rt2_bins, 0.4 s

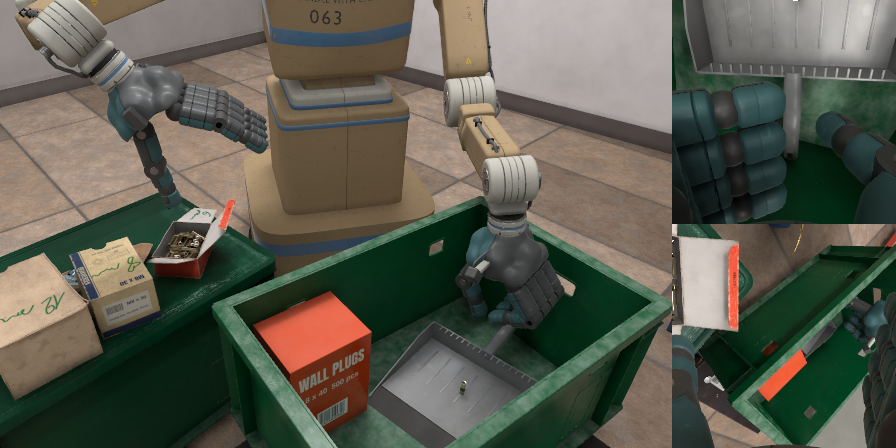R 529 -322 551, 2 60 -80, 8 79 60, 156, tips 0 -96 181, 43 93 184, 14 93 184, -14 93 184, -43 93 184. L 708 154 285, 10 9 -99, -81 -57 -14, 26, tips 0 42 180, 43 -10 145, 14 -10 145, -14 -10 145, -43 -10 145. Camera 1310 -290 931, -81 19 -55, 22 98 0

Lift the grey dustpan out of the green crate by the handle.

0 128 128 128 128 128 128 0 128 128 128 128 128 128 128 128 128 128 128 128 128 128 128 127 143 94 138 136 125 212 128 128 128 128 128 128 128 128 128 128 128 128 128 128 128
